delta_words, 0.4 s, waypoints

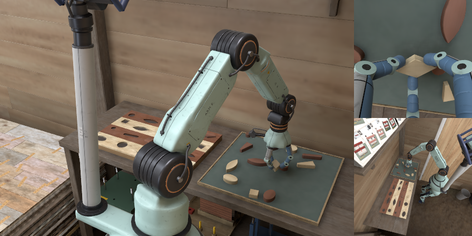R 337 837 1173, 1 100 0, 74 0 68, 33, tips 0 -22 146, 24 13 146, -22 12 147. Base. Camera 904, -1 48 88, 100 3 0

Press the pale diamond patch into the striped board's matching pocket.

R left 121 up 6 away 85 ccw 24 close 15t500501499i494500499m506499498
